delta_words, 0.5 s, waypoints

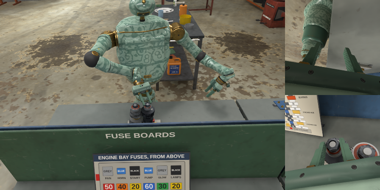R -11 787 969, 34 57 -75, -91 1 -40, 34. L 445 936 1241, -58 81 5, -9 -1 -100, 57. Base. Camera 1018, -3 60 80, 100 5 0

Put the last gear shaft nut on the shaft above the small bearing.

R down 1 tipaway 1 open 17 L right 0 B500500500
